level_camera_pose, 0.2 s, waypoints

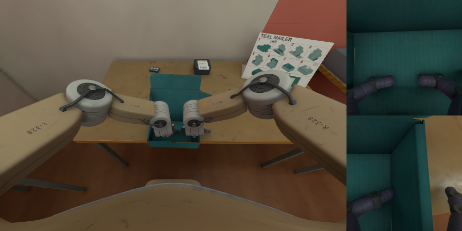R 120 621 327, 18 90 39, 98 -14 -13, 87, tips 0 -24 131, 0 79 144. L -32 635 326, 3 93 38, 100 -2 -4, 34, tips 0 28 126, 0 -23 125. Base. Head 0 55. Camera 633, 0 82 57, 100 0 0
R530655332518590539598486487087t500500500i500500500 L492659331503593538600498496034t500500500i500500500 B500500500 E500500

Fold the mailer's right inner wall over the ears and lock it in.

R530656334518589541598484492085t500501500 L491662331502593538600500496042t500502504i500494505
